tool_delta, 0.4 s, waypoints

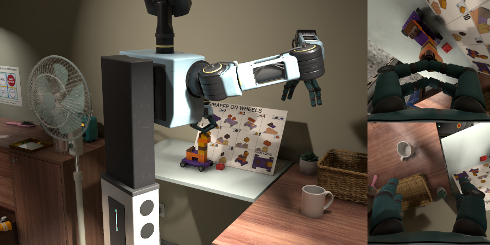R 436 333 1567, 0 100 0, -64 0 77, 112, tips 19 -66 131, 19 66 131, -19 66 131, -19 -66 131. L 90 553 1857, 2 99 -11, 97 1 23, 0, tips 19 5 108, 19 -6 109, -19 -6 109, -19 5 109. Base. Camera 721, 0 26 97, 100 0 0

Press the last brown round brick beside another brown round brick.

R500500500500500500500 L499501495500501500500t500508502i500495500m500495500r500505500 B500500500
